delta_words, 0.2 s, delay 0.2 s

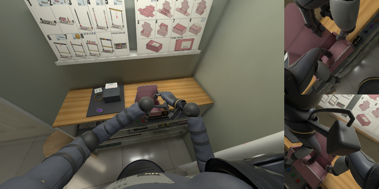R 106 501 379, -36 87 35, -43 -49 76, 40, tips 15 19 124, 25 75 125, 6 74 125, -10 40 66, -21 39 59. L 32 577 329, -6 98 -16, -7 -17 -98, 83, tips 15 2 124, 23 -95 125, 7 -96 125, -10 -40 66, -22 -39 60. Base. Head -9 49. Camera 1422, 0 75 66, 100 0 0

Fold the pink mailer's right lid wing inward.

R right 42 near 9 tipnear 1 open 1t500500500i499500500m500502501r500500500l500500500 L left 2 down 10 near 2 tipnear 2 tipleft 1 close 1t500500500i501499500m499502500r500500500l500500500 B500500500 E501500
